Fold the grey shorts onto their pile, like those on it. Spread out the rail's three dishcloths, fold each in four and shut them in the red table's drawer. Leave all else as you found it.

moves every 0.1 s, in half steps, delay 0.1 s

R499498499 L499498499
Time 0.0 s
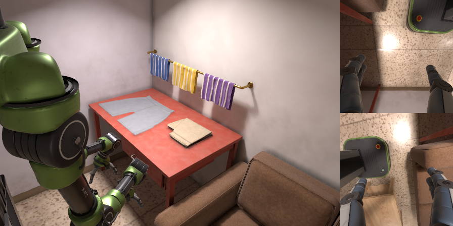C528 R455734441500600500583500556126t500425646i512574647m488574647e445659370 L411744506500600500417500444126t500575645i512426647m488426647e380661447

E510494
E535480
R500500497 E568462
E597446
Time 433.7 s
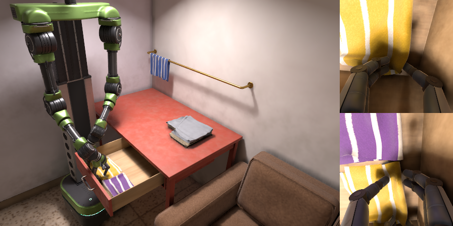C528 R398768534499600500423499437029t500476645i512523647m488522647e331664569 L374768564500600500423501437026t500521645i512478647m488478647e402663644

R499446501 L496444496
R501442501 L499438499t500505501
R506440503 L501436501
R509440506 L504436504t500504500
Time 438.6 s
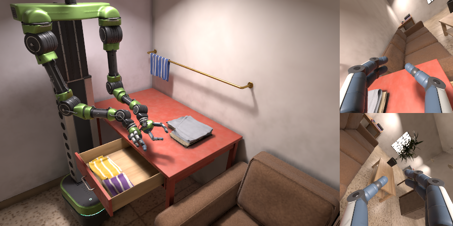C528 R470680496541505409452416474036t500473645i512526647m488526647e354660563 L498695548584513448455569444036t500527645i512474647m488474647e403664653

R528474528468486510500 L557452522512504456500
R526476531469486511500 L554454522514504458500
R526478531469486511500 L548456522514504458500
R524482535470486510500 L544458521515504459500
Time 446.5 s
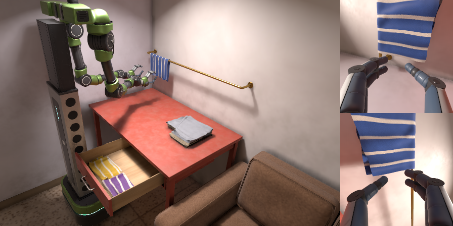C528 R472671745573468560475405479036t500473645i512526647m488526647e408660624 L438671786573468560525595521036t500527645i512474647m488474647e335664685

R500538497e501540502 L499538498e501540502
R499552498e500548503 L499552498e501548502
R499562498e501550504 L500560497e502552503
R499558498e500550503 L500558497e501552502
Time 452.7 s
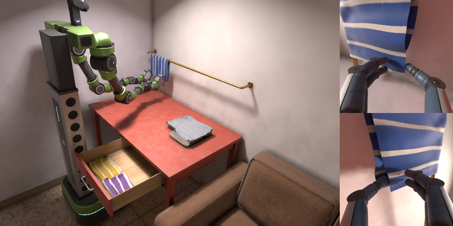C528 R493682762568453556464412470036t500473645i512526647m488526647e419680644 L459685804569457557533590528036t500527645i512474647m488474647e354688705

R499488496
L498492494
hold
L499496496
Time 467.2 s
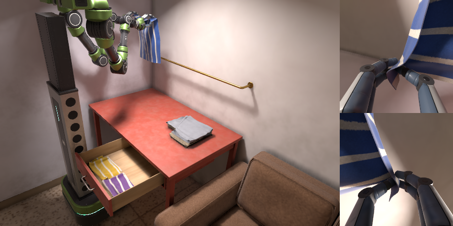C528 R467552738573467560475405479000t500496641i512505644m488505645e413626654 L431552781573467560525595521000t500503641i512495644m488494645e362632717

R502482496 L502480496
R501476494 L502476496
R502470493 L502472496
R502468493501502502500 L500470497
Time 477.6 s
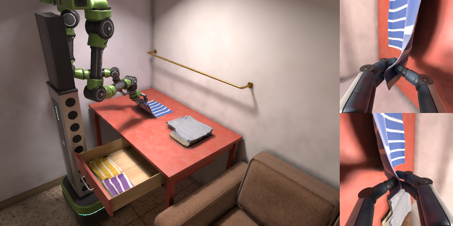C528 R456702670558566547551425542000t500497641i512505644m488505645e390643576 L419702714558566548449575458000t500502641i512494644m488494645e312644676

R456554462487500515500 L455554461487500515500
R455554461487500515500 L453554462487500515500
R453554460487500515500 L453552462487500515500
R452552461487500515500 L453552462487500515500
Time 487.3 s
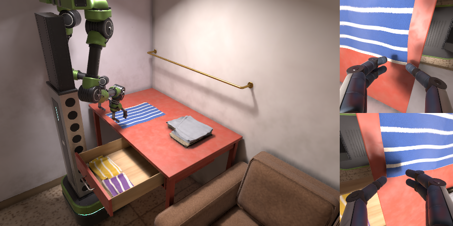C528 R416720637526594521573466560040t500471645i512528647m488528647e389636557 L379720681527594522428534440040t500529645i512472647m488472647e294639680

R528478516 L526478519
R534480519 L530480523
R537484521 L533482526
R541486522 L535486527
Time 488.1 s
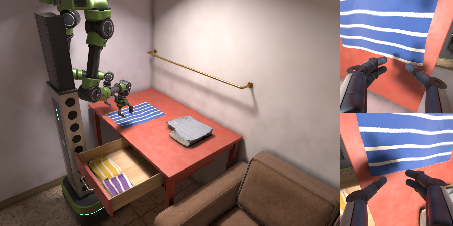C528 R427715643526594522573466560040t500471645i512528647m488528647e386640566 L389715689527594522428534440040t500529645i512472647m488472647e302642677

hold
hold
hold
R505500504t500496500i500504500m500504500 L505500504t500504500i500496500m500496500
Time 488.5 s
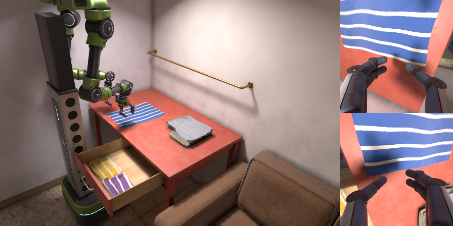C528 R428715644526594521573466560040t500471645i512528647m488528647e386640568 L390715690526594522428534440040t500529645i512472647m488472647e304642676

R511500509499500502500t500494500i500506500m500506500 L511500509499500502500t500506500i500494500m500494500
R523502517496500505500 L523502517496500505500
R530506523495500506500 L532506525495500506500
R540510530493500508500 L540510530493500508500
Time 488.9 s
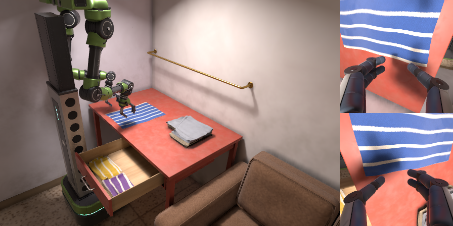C528 R431715645525595520573468560050t500466645i512533647m488533647e388642573 L392715692525595520427532440050t500534645i512467647m488467647e309644676

R545512534492500509500 L545512534492500509500
R547514535492500509500 L547516535494500510500
R545518534492500509500 L545518536494500510500
R542520534492500509500 L542520534494500510500
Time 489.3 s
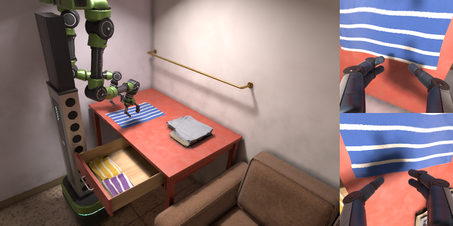C528 R437717650520596517575474561052t500465645i512534647m488534647e392644581 L399717697521596517426526439051t500535645i512466647m488466647e318645677

R539522531492500509500 L541520532492500509500
R539522531491502511500 L539522531491500511500
R540526530491502511500 L539524531491500511500
R541530532490502512500 L542530531490498512500
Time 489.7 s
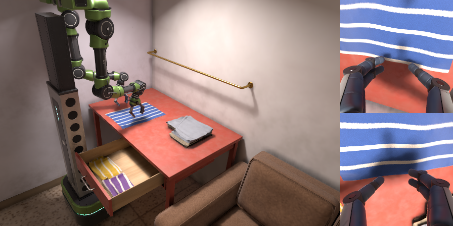C528 R445721656514598512576481562052t500465645i512534647m488534647e399646593 L407721703514598512424519438051t500535645i512466647m488466647e332646681

R542536534490502512500 L544536532490498512500
R541538532488504514500 L541540532488498514500
R535540527488504514500 L533540529488498514500
R524538518490502512500 L523538520491498511500
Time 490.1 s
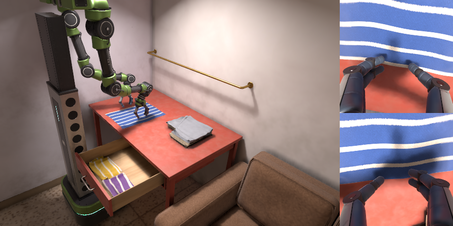C528 R453729663506600504579493562052t500465645i512534647m488534647e413645610 L415729709505600504424507436051t500535645i512466647m488466647e351643689

R512534510492502509500 L512534510493498508500
R503528503 L503528503496498505500
R500522500 L500522500
R497516497 L498516499
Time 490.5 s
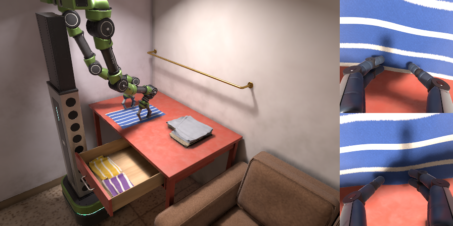C528 R456734665500600499579500561052t500465645i512534647m488534647e418643616 L417734711501600500424500435051t500535645i512466647m488466647e358641692

R498510499 L498510499
hold
L498504499
hold
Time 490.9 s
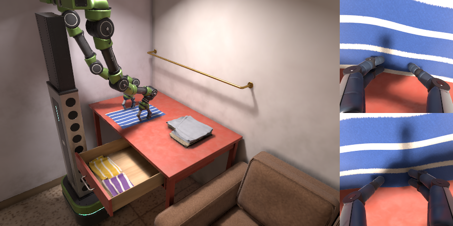C528 R456736665501600500579500561051t500465645i512533646m488533646e419642617 L417736711501600500425500434051t500535645i512466647m488466646e360640693

Rt500503500i500498500m500498500 Lt500497500i500502500m500502500
Rt500507499i500495499m500495499 Lt500493499i500505499m500505500
Rt500511498i500492499m500492499 Lt500488498i500509499m500508499
Ri500492499m500492499 Lt500489498m500509499
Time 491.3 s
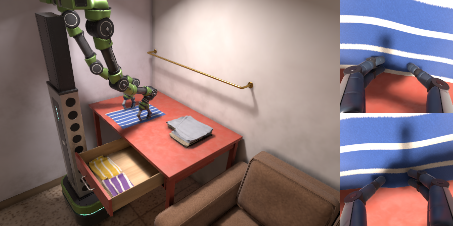C528 R456737665501600500579499561045t500469645i512531646m488531646e419642617 L418736711501600500425501434045t500531645i512469646m488468646e360640693

Rt500507499i500493500m500493500 Lt500492498i500508499m500508499
Rt500503500 Lt500496500
Rt500501501 Lt500509502i500494501m500495501
Li500491502m500492502
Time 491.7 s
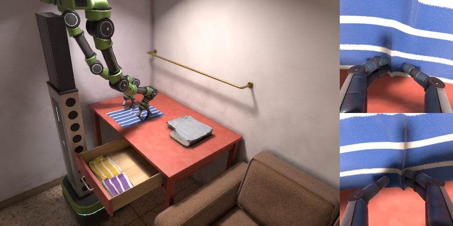C528 R456737665501600500579500561030t500477644i512524646m488524645e419642617 L418737711501600500424501434028t500522643i512477645m488476645e360640693

Rt500499501 Lt500510502i500490502m500491502
Lt500507501i500492501m500493502
Ri500500501m500500501 Lt500505501m500494502
hold
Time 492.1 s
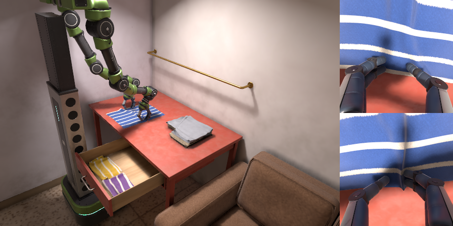C528 R456737665501600500579500561030t500476645i512524646m488524645e419642617 L418736711501600500424500434044t500531645i512469646m488470646e360640693

Rt500499501 Lt500501501i500498501m500498501
Rt500498500i500501500m500501500 Lt500497500i500503500m500502500
Rt500497500i500503500m500503500 Lt500490498i500509499m500507499
Rt500495500i500505500m500505500 Lt500484495i500514497m500513497
R498502499t500495501i500505501m500505501 Lt500486496
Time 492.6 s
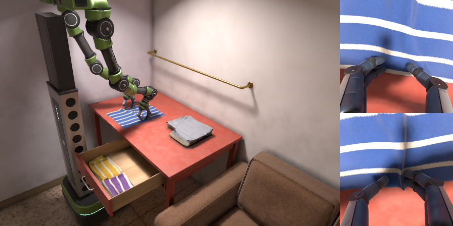C528 R456737665501600500579500561032t500475645i512524646m488524646e419642617 L418736711501600500424501434041t500529645i512469647m488472646e360640693

Rt500495501i500505501m500505501 Lt500505502i500499501m500497501
Ri500505501m500505501 Lt500512504i500492502m500489503
Rt500496500i500505501m500505501 Li500490502m500487503
Lt500508501i500492501m500489502
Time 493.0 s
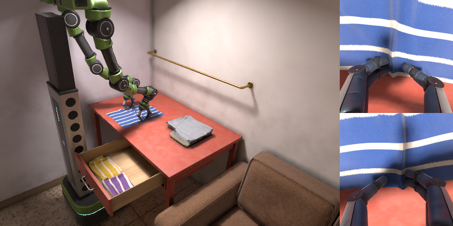C528 R456736665501600500579500561039t500471645i512527646m488527646e419642617 L418737711501600500424500434030t500524644i512476646m488477645e360640693

Rm500504501 Lt500506501i500495501m500491502
Rt500500501
R500500500t500501500 L500500500t500504501
Rt500502500i500504501m500503502
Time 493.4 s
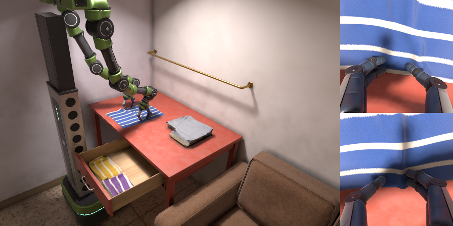C528 R456736665501600500579500561044t500468646i512529646m488529646e419642617 L418736711501600500424500434042t500530645i512469647m488471647e360640693

Ri500503501 Li500499501m500494501
R498500499
Li500501500
Ri500501500 Lt500501500m500496501
Ri500499500m500502500 Li500501500
R498504499t500499500i500501500m500503500
R498506499i500499500 L497506500
R497508497502500501500 L497508500
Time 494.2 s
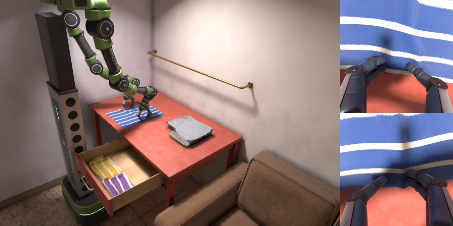C528 R456736665501600500579500561043t500469646i512531647m488529647e419642617 L418736711501600500424501434045t500532646i512469647m488469647e360640693

Li500501499m500496500
Lt500500499m500497500
Rt500502500i500498500m500499500 Lt500497499i500503499m500501500
Rt500507498i500494499m500495499 Lt500491498i500508499m500507499
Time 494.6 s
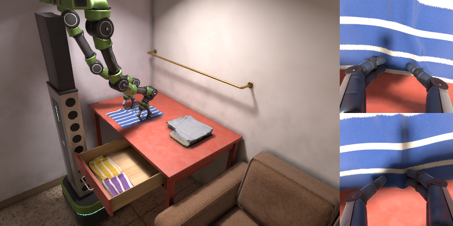C528 R456736665501600501579499561043t500470645i512530647m488529646e419642617 L418736711501600500424500434045t500532645i512470646m488469646e361640693

R497506497t500512497i500490498m500491498 Lt500484496i500513497m500513497
Rt500513497i500490498m500490498 Lt500481494i500516496m500516496
Rt500512497i500489498m500489498 Lt500485496i500513497m500514498
Rt500506499i500493500m500493500 Lt500510504i500493503m500493503
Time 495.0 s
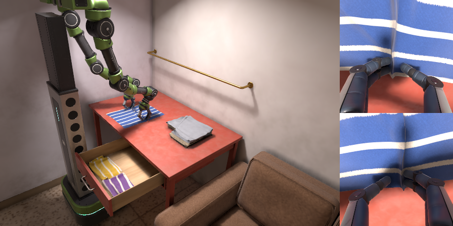C528 R456737665501600501579499561023t500481643i512522645m488521644e419642617 L418737712501600500424501434015t500515640i512483643m488483643e361640693

Rt500502500i500497500m500497500 Lt500513506m500489505
Rt500498501i500501501m500501501 L497500497i500487505m500486505
Rt500493503i500504502m500504502 Lt500507502i500490503m500490503
Rt500491503i500506502m500507502 Lt500505501i500492502m500491502
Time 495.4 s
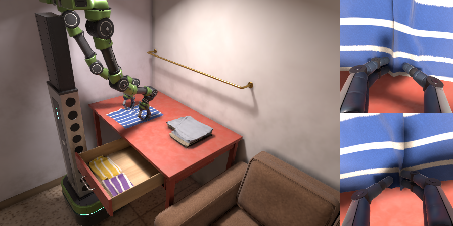C528 R456737665500600501579499561016t500484642i512518645m488517644e419642617 L418736711501600500424500434029t500523645i512477647m488478646e360640693

Rt500492502i500507502m500507502 Lt500505501m500492502
Rt500493502i500507502m500507502
Rt500496502i500505502 Lt500500501i500499501m500498502
Rt500497501 Lt500495499i500505499m500503499
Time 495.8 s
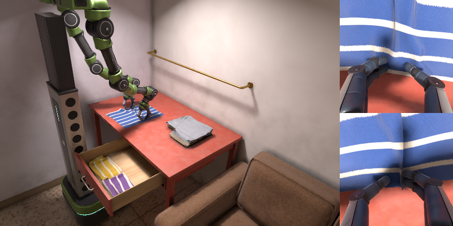C528 R456737665500600500579499561028t500477645i512522646m488522646e419642617 L418736711501600500424501434035t500526646i512474647m488475647e360640693

Rt500502499i500498500m500499500 Lt500488496i500510497m500509497
Rt500506498i500495499m500496499 Lt500484494i500514496m500513496
Rm500495499 Lt500486495i500512497m500512497
Rt500510497i500492498m500493499 Li500509498
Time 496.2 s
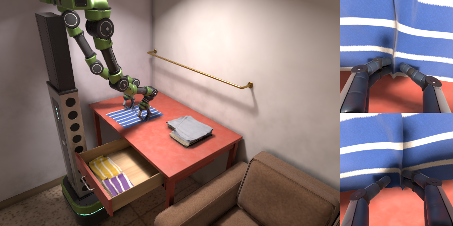C528 R456737665500600501579499561023t500480644i512520645m488520645e419642617 L418737711501600500424501434012t500513641i512484644m488484644e361640693

Rt500513495i500489497m500489497 Lt500509505i500495503m500495504
Rt500513495i500489497m500489497 Li500492504m500492505
Rt500508497i500493498m500492498 Li500490505m500490505
Rt500501501i500498500m500498500 Lt500506502i500492503m500490503
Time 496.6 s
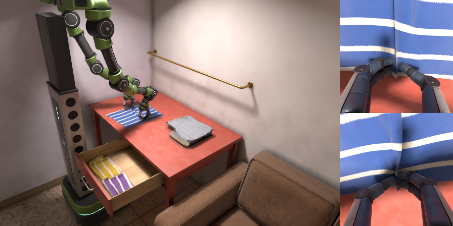C528 R455737665500600500579500561000t500493639i512509643m488510643e419642617 L418737711501600500424500434014t500516644i512484646m488486645e360640693

Rt500496503i500501502m500502502 Lt500505502i500493502m500491503
Rt500495503i500503502m500503502 Li500493502m500491503
Rt500496503i500503502m500503502 Lt500500501i500501500m500499500
Rt500495502i500505502m500504502 Lt500496499i500505499m500504499
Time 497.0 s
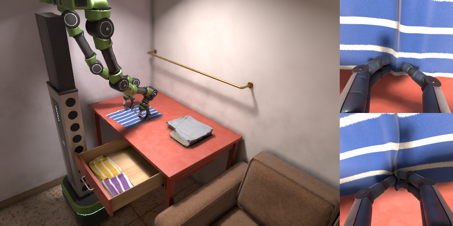C528 R456737665500600500579500561003t500490642i512509644m488510644e419642617 L418736711501600500424500434021t500519645i512480647m488482647e360640693

Rt500494503i500507503m500506503 Lt500492497i500508498m500507498
Rt500493502i500507502m500506502
Rt500495502i500505502m500505502 Lt500492497i500508498m500507498
Rt500496502i500504502m500504502 Lt500493497i500507498m500506498
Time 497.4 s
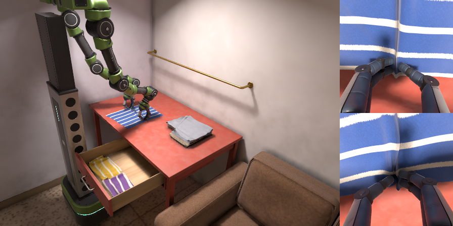C528 R456737665500600500579500561011t500485644i512513645m488513645e419642617 L418737711501600500424500434007t500512643i512488645m488488645e361640693

Rt500499502i500500502m500501502 Lt500493498i500507498m500506499
Rt500502501i500497501m500498501 Lt500488495i500510496m500510497
Rt500503501i500496501m500497501 Lt500486493i500512495m500511496
Rt500504500i500495500m500496500 Lt500486493i500512495m500511495
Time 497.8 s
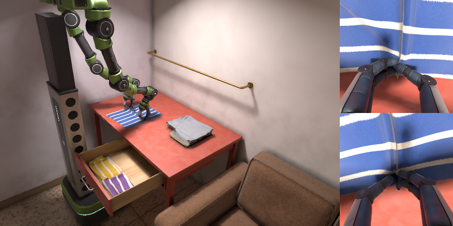C528 R456736665500600500579500561010t500486645i512512647m488513646e419642617 L417737711501600500424500434000t500506641i512494643m488493643e361640693

Rt500505500i500495500m500496500 Lm500511495
Rt500505500i500495500m500496500
Rt500504500i500495500m500496500
Rt500504500i500495500 Lt500486493
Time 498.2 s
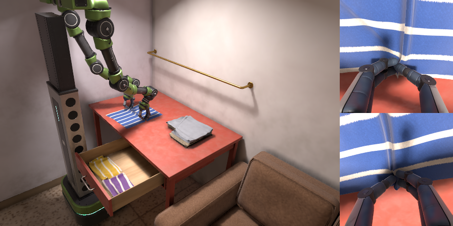C528 R456736665500600500579500561000t500491645i512507646m488509646e419642617 L417737711500600500424500434000t500506641i512494643m488494643e361640693

Rt500505500i500495500m500496500
Rt500499500i500495500m500496500
Ri500499500m500495500 Lm500512495
Rt500500499m500494499 Li500512495
Rm500494500
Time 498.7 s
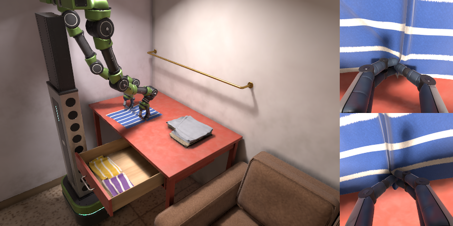C528 R456736665500600501579499561000t500490646i512504647m488506647e419642617 L417737711500600500424500434000t500506641i512494643m488494643e361640693

Rt500505498i500496498m500497498
Rt500514494i500489495m500491495
Rt500522488i500483491m500485491
Rt500524487i500481490m500482491
Rt500523487
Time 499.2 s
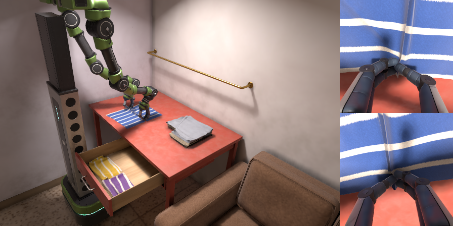C528 R456736665500600500579500561000t500492645i512503646m488504646e419642617 L417737711501600500424500434000t500506641i512494644m488494643e361640693

R497506497 L498502499
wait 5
L498502499501500498500t500488494i500509496m500509496
L496500499504500495500t500502500i500496500m500496500
L491498495t500521504i500479503m500480503
L487494491t500528504i500473503m500473503
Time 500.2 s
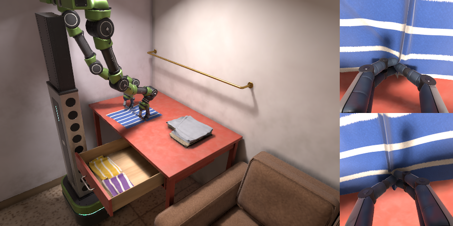C528 R456737665500600500579500561000t500492645i512503646m488504646e419642617 L417737711502600501425502434000t500507642i512493644m488492643e360640693

L488494490t500529503i500473502m500473503
L489496491t500523501i500485501
L492496493t500516500i500492500
L494496495t500511500i500496500
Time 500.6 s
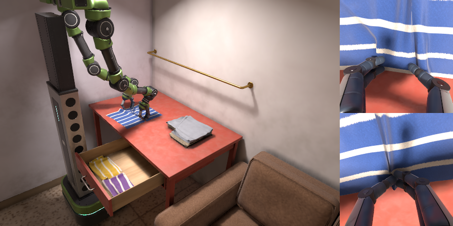C528 R456737665500600500579500561000t500492645i512503646m488504646e419642617 L415736710502600502425503434055t500538645i512466647m488466647e356642691

L492496493t500501500i500501500m500501500
L492496493t500486499i500509499m500509499
L492498493t500475496i500517497m500517497
L494498495t500472493i500520495m500520495
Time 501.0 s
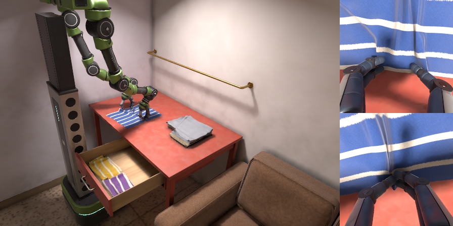C528 R456737665500600500579500561000t500492645i512503646m488504646e419642617 L414735709502600502425503434050t500536645i512469646m488468646e354642690

L494500495t500504501i500494501m500495501
L494500495
L494500495
L494498495
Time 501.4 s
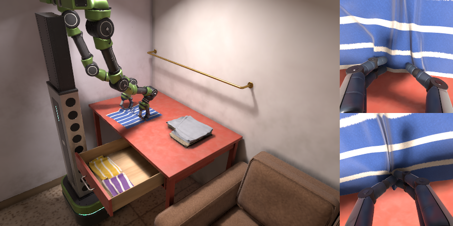C528 R456737665500600500579500561000t500492645i512503646m488504646e419642617 L413736708502600502425503434044t500531645i512470646m488470646e353643689

L492498493i500498500
L492500493
hold
hold
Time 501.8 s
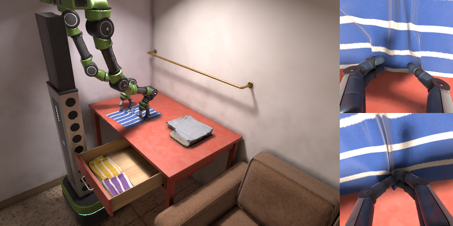C528 R456737665500600500579500561000t500492645i512503646m488504646e419642617 L412736707502600502425503434051t500535645i512467647m488467647e351643689

hold
L501502498
L501506498
L501508498
L501508498
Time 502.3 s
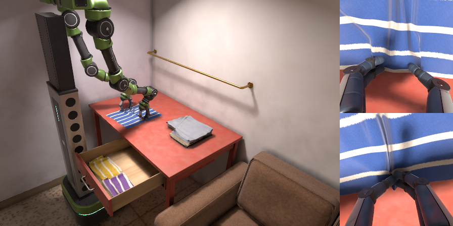C528 R456737665500600500579500561000t500492645i512503646m488504646e419642617 L413736707502600502425503434051t500535645i512467647m488467647e352643689

hold
L500506497
Lt500497500i500502500m500502500
Lt500492499i500507499m500507499
Lt500486498i500511498m500511498
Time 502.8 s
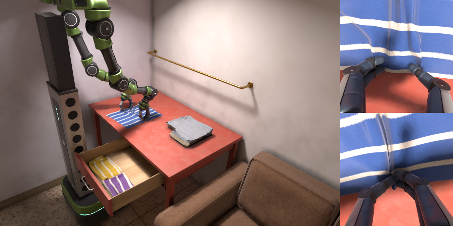C528 R456737665500600500579500561000t500492645i512503646m488504646e419642617 L413736707502600501424502435051t500535645i512467647m488467647e353643689

Lt500486497i500510498m500511498
Lt500487497i500509498m500510498
Lt500495500i500505500m500506500
Lt500499502m500503501
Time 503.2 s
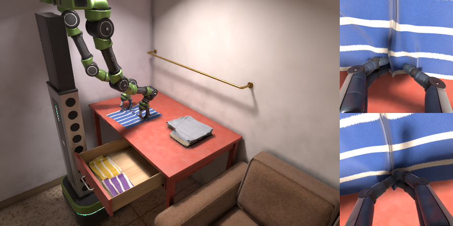C528 R456737665500600500579500561000t500492645i512503646m488504646e419642617 L413737707502600502425503434026t500521642i512478645m488478644e353643689

Lt500502502i500500501m500500501
Lt500505502i500497501m500496501
Lt500509502i500493501m500492501
Lt500511502i500492501m500492501
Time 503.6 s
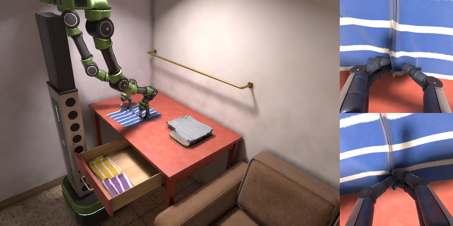C528 R456737665500600500579500561000t500492645i512503646m488504646e419642617 L413737707503600502425503434022t500519643i512479645m488480645e353643689

Lt500511502i500493501m500492501
Lt500510502i500496501m500494502
Lt500510503i500499501m500495502
Lt500509502
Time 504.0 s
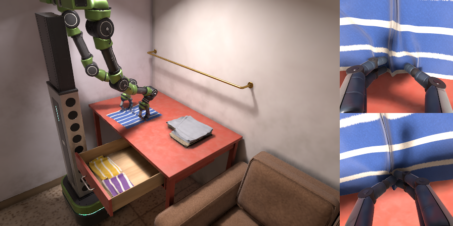C528 R456737665500600500579500561000t500492645i512503646m488504646e419642617 L413737707503600502425503434036t500526644i512472646m488472646e353643689

Lt500501501i500502500m500501500
Lt500494499i500505499m500506499
Lt500489498i500508498m500509498
Li500508498m500509498
